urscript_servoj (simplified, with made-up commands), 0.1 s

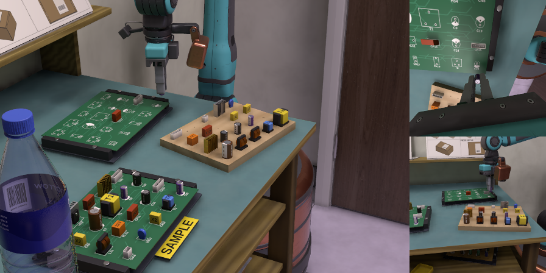R joints -18 -14 118 1 77 -102, 481 138 921, 0 1 -100, -87 -49 0, 12. Camera 1655 1109 1582, -72 -52 -46, -58 82 -2
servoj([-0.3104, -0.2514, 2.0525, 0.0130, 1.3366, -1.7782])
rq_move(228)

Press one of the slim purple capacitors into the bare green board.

servoj([-0.2692, -0.2456, 2.0643, 0.0053, 1.3205, -2.1579])
rq_move(255)
